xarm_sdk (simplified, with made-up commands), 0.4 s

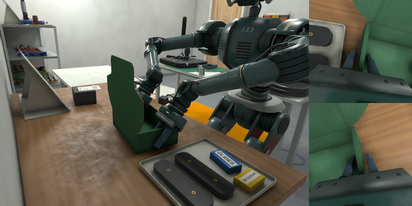R 562 -120 31, 59 2 -81, 0 -100 -2, 33. L 555 121 30, 58 0 -81, 0 -100 1, 33. Base. Camera 859 675 399, -44 -83 -34, -89 46 3
right.set_servo_cartesian([561.6, -120.0, 30.7, -178.5, -36.2, -0.6])
right.set_gripper_position(256)
left.set_servo_cartesian([555.0, 121.0, 30.3, 179.6, -35.8, 0.4])
left.set_gripper_position(256)
base.move(0.0, 0.0, 0.0)

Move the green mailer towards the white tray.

right.set_servo_cartesian([557.2, -120.9, 54.0, -179.0, -33.9, -0.4])
left.set_servo_cartesian([554.4, 121.6, 61.6, 179.7, -36.2, 0.3])
base.move(-0.1, -0.1, 0.0)
